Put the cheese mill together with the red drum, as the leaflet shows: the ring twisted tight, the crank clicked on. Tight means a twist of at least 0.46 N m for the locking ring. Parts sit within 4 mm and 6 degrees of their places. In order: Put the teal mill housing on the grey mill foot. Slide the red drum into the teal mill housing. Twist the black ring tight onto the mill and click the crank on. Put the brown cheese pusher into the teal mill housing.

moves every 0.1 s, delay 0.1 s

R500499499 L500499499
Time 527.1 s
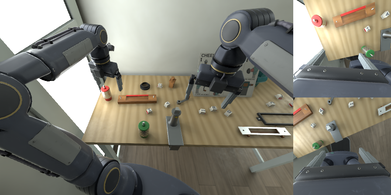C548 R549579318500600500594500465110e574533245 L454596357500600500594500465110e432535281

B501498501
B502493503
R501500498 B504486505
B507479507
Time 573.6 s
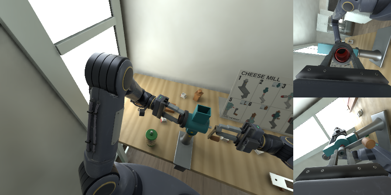C548 R572611309406500534486592462025e631589214 L537611321584507447489599495057e476542309

L502502498499500497500
L501503499499500496500e508506506
L501503499498500496500e509506506
L501502498499500497500
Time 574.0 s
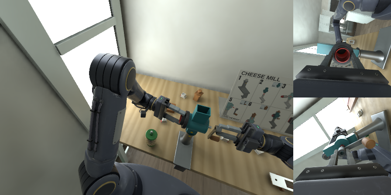C548 R572611309406500534487592462025e631589214 L539611321584503446493600493057e478544311

L503500498499500498500
hold
L502500498500499500500
hold
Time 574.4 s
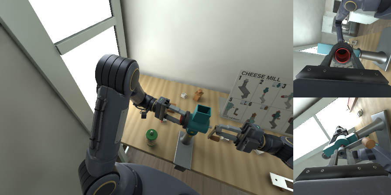C548 R572611309406500534487592462025e631589214 L539611321584498446496600491057e480545313

hold
L502500498511500496500
L502500498523500492500
L502500498530500489500
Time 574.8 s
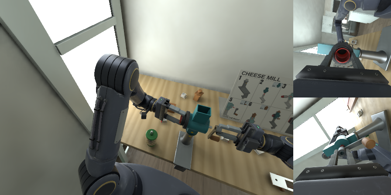C548 R572611309406500534487592462025e631589214 L539611321585500447499600497057e479545312

L502501498533500488500e496492490
L502501498535500487500
L502501499536500487500
L501501499536500487500
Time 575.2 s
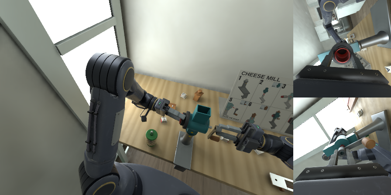C548 R572612309406500534487592462025e631589214 L539612321585509449516589543057e476542308

L501501499536500488500e491493487
L501501499533500489500
L501501499528500490500
L501501499521500493500
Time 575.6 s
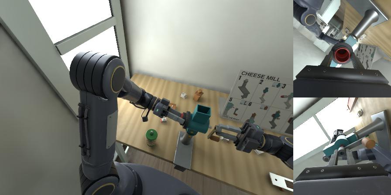C548 R572612309406500534487592462025e631589214 L540612321588517456530553580057e472538303

L501501499517500495500
L501501499515500495500
L501501499514500496500
L501501499511500497500
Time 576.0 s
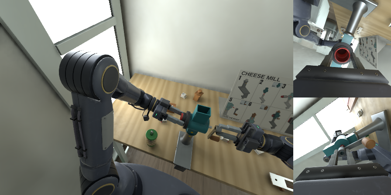C548 R572612309406500534487592462025e631589214 L540612321590519460534528590057e469537301

L501501499508500498500
L501501500507500498500
L501501500507500498500
L501501500507500498500
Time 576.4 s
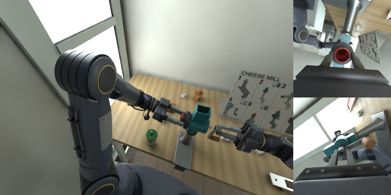C548 R572612309406500534487592462025e631589215 L540612321590520462535517592057e468537301

L500501500507500498500
L500501500506500499500e502499496
L501501500506500499500
L501501500507500498500
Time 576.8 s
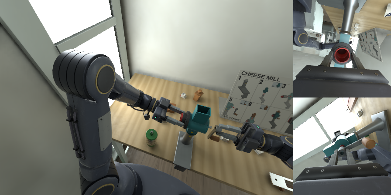C548 R572611309406500534487592462025e631589215 L540612321591520464535510593057e468536300

L501501500508500498500
L500500500499500501500
hold
hold
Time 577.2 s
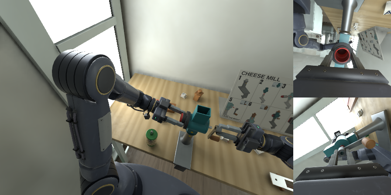C548 R572611309406500534487592462025e631589215 L540612321591520464535508593057e468536300

hold
L499499499
R497499500
R491499501500501499500
R487499501500502499500
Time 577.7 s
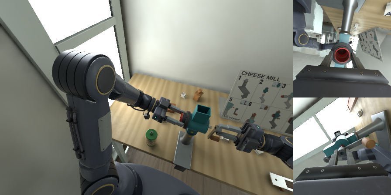C548 R572611309406500534486592462025e631589214 L540612321591521464535509593057e467536300

R487499502
R490500502
R494500501
R497499500
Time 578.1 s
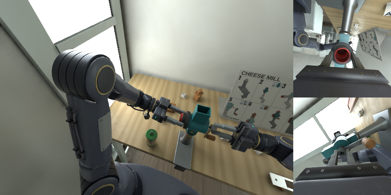C548 R567611310406501535487592462025e631588215 L540612321591521464535509593057e467536300

hold
hold
R494499501
R488499503
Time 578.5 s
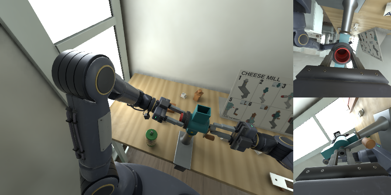C548 R566611310406501535487592462025e631588215 L540612321591521464535509593057e467536300

R485499505
R486500505
R487499503 L501499498501500499500
R488499502501500499500 L501499498
